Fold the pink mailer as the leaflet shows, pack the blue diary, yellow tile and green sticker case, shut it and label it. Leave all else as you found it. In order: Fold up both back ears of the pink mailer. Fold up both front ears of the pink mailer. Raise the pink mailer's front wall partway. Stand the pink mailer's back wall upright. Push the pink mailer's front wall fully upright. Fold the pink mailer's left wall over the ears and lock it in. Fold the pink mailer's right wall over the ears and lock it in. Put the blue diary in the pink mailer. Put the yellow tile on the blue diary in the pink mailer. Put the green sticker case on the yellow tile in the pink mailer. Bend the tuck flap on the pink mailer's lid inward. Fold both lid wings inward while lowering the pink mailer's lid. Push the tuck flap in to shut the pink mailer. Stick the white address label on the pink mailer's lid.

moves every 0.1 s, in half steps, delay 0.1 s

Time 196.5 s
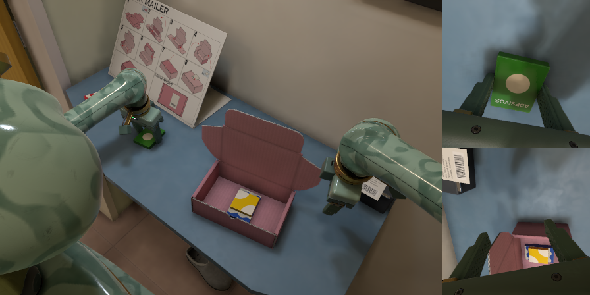C548 R561651355505597525468525409075e576578274 L450689434508598515413500550059e394646374

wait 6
L498498498
hold
hold
hold
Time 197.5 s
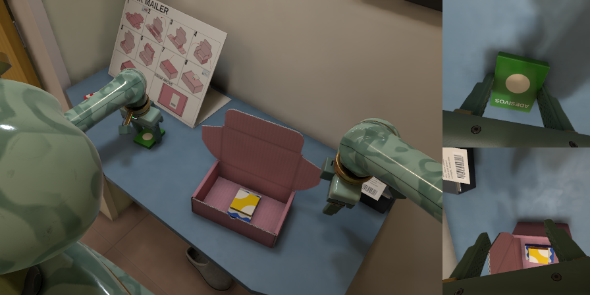C548 R561651355505597525468525409075e576578274 L450689434508598515413500550058e394646374

L496452496
L496406488
L503394474
L513406458
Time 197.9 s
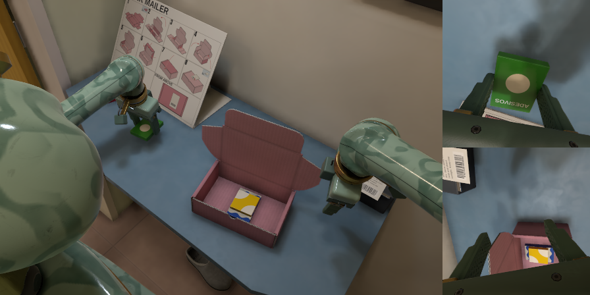C548 R561651355505597525468525409075e576578274 L449676432509598516413500550058e392643376

L528438435500498500500
L543468413500496498500e498494504
L549486404e506500500
L551492400498496500500e514498504
